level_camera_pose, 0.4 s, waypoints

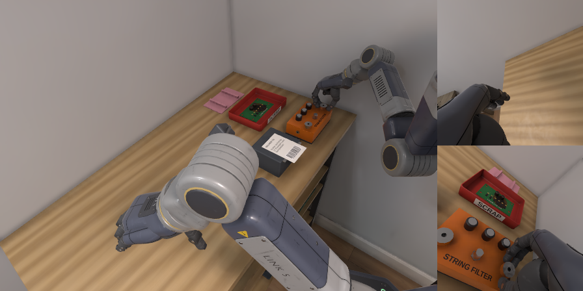R 324 623 784, 1 100 -1, -72 1 70, 23, tips 15 29 124, 23 67 125, 6 66 125, -10 42 56, -22 41 51. L -123 420 212, 0 100 0, 96 0 -27, 96, tips 15 12 123, 21 -106 124, 4 -106 125, -13 -107 122, -28 -104 102. Base. Camera 697, -6 71 70, 100 9 0
R581656446501600499428501570023t500500500i500500500m500500500r500500500l500500500 L469605303500600500596500473096t500500500i500500500m500500500r500500500l500500500 B500500500

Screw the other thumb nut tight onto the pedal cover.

R581656446500600501414500550024t500498500m500501500r500498502l501499503
